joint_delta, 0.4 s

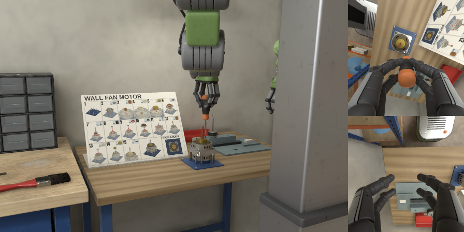R joints 29 -16 88 35 52 -138 -66, 458 -403 206, 0 0 -100, 0 100 0, 48, tips 19 -32 146, 18 32 147, -18 32 147, -18 -32 147. L joints -32 35 34 42 124 143 -8, 561 -104 235, 0 0 -100, 96 28 0, 8, tips 19 13 146, 18 -11 146, -18 -11 146, -18 12 146. Torso joints 843. Base. Camera -519 538 423, 89 -41 -19, -42 -91 1

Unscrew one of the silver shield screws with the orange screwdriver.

R500501499499500500500501i500500501m500499500r500500500 L500533406581460552979492t499489495i502518492m502517492r502479490 B500500500
